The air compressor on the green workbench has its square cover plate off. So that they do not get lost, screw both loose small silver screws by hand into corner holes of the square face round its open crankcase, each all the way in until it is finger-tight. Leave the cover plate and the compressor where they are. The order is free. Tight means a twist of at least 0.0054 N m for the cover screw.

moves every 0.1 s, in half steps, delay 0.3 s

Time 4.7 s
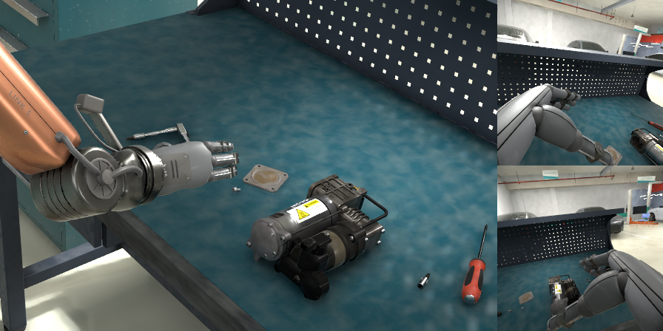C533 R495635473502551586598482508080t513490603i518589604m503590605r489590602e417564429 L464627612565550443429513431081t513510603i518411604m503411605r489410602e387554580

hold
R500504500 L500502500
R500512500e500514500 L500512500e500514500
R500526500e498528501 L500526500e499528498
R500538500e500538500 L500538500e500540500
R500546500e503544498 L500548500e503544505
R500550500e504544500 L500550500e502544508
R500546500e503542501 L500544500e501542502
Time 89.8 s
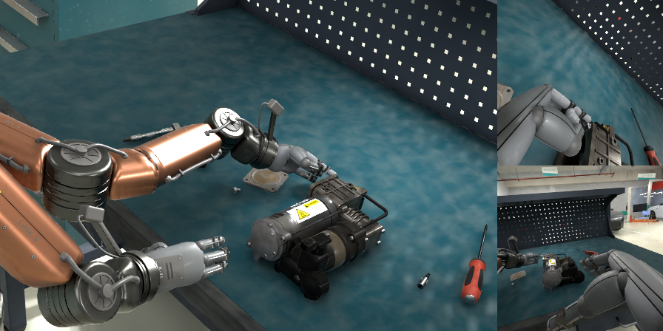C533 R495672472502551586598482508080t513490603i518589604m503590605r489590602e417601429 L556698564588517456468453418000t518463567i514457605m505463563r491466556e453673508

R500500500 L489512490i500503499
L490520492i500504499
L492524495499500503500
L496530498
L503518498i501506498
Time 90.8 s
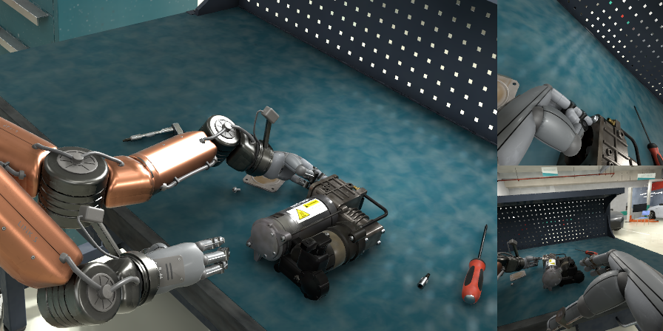C533 R495672472502551586598482508080t513490603i518589604m503590605r489590602e417601429 L554702563588517456468453418000t518463567i515463603m505463563r491466556e452675506

L501484497
L497486495
L494490494
L492494491i500502499
L489500490
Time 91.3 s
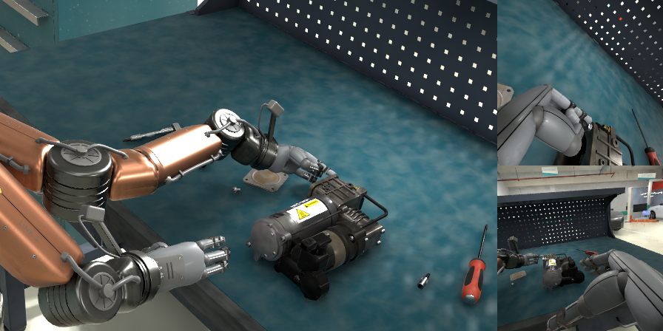C533 R495672473502551586598482508080t513490603i518589604m503590605r489590602e417601429 L556699564588517456468453418000t518463567i514460605m505463563r491466556e453673508

L489506490
L491510494i499499500
L495510496i499498501
L499512498
L502512503i499496501
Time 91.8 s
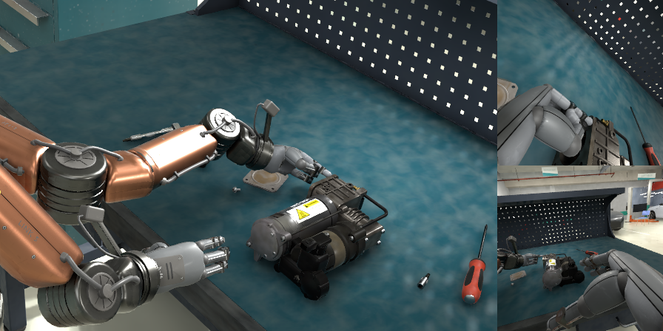C533 R495672472502551586598482508080t513490603i518589604m503590605r489590602e417601429 L554698562588517456468453418000t518463567i515463603m505463563r491466556e452673505

L506510506i499498501
L510508508i499496501
L512504512i499495502
L513498511i499495502
L511490510i498492503
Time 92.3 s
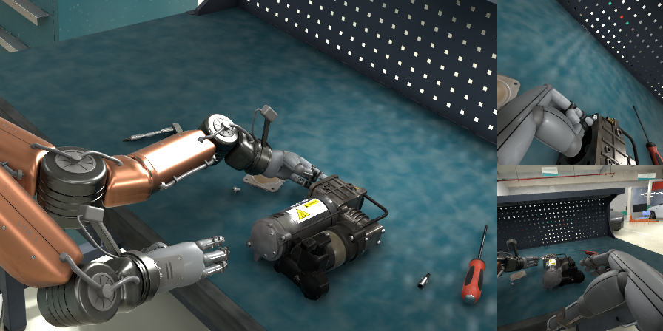C533 R495672472502551586598482508080t513490603i518589604m503590605r489590602e417601429 L553701563588517456468453418000t518463567i515465603m505463563r491466556e452675505

L508484509
L505480509i498490504
R498498501 L501476506i498490504
L498474504i498492503
L494482494i499498501
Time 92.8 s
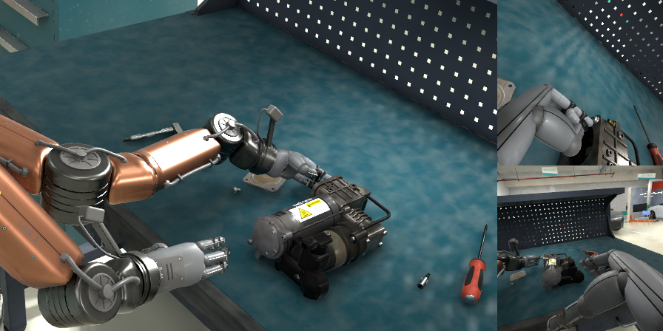C533 R495672472502551586598482508080t513490603i518589604m503590605r489590602e417601429 L555701563588518455468453418000t518463567i515465602m505463563r491466556e453674508

L489488497i500502499
R500500500 L488492503i501503499
L491496505
Li500503499
Li500502500
